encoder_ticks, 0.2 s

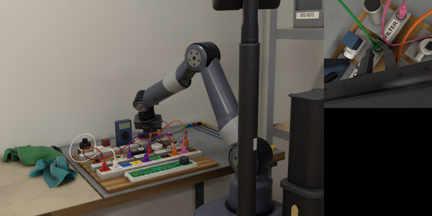R joints -14 35 82 -40 50 83, 606 17 66, 40 -42 -82, -73 -69 0, 23. Torso joints 424. Base. Camera -724 911 547, 79 -57 -22, -59 -81 -3
1894,2449,2986,1587,2622,2997,23,424,0,0,2048

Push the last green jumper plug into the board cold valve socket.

1881,2405,2967,1616,2679,2958,23,424,0,0,2048
